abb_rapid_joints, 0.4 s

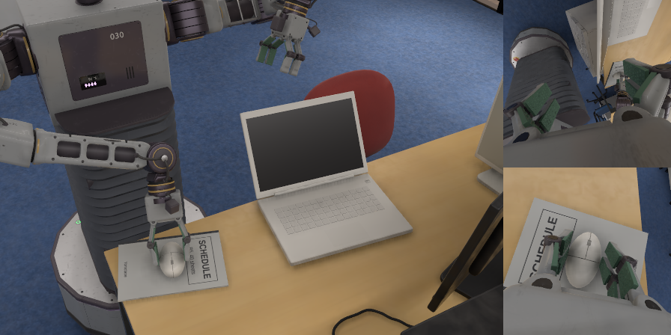R joints 96 20 -113 106 56 -76 112, 570 -13 43, 52 -13 -84, -28 -96 -3, 59. L joints 118 122 -86 135 123 -98 113, 290 410 293, 21 -46 -86, 98 6 21, 112. Torso joints 209. Camera 1428 -229 1013, -69 35 -63, 45 90 0
T_ROB_R: MoveAbsJ [96.0,20.4,-113.2,106.1,56.2,-76.1,111.7], vmax, fine, tool0;
T_ROB_R: g_MoveTo 58.8;
T_ROB_L: MoveAbsJ [117.9,122.5,-86.2,135.2,122.5,-98.5,112.9], vmax, fine, tool0;
T_ROB_L: g_MoveTo 112.0;
Set_torso [209.3];

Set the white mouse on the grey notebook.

T_ROB_R: MoveAbsJ [95.9,20.4,-113.1,106.0,56.3,-76.1,111.6], vmax, fine, tool0;
T_ROB_R: g_MoveTo 98.9;
